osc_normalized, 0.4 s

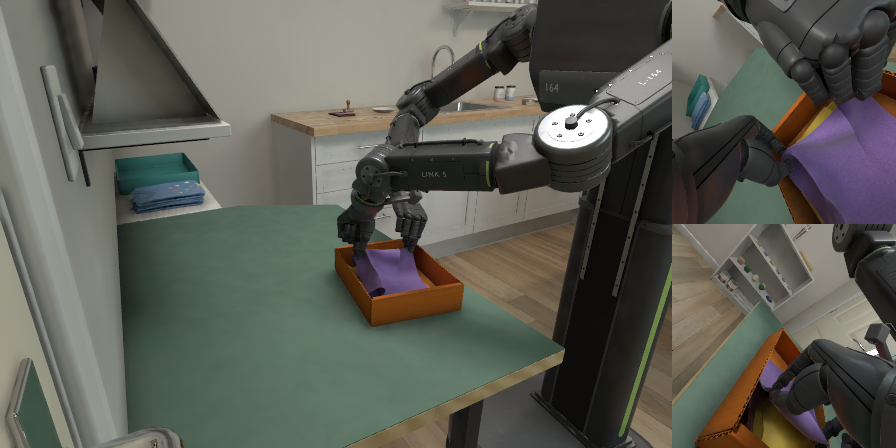R 426 -77 63, 22 19 -96, 5 98 21, 0, tips 13 28 104, 16 38 104, 6 38 53, -8 36 47, -18 35 43. L 538 -87 61, 18 19 -96, 6 98 21, 0, tips 13 -37 102, 14 -50 103, 6 -38 53, -8 -36 47, -19 -35 43. Base. Camera 843 626 435, -32 -87 -37, -94 34 -1

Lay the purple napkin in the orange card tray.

[-0.002, -0.011, -0.032, -0.018, -0.001, 0.000, 1.00, 0.000, 0.000, 0.000, 0.000, 0.000, 0.000, 0.000, 0.000, 0.000, 0.000, 0.000, 0.000, 0.000, 0.000, 0.000, -0.005, -0.017, -0.029, -0.014, 0.000, 0.000, 1.00, 0.000, 0.000, 0.000, 0.000, 0.000, 0.000, 0.000, 0.000, 0.000, 0.000, 0.000, 0.000, 0.000, 0.000, 0.000, 0.000, 0.000, 0.000]
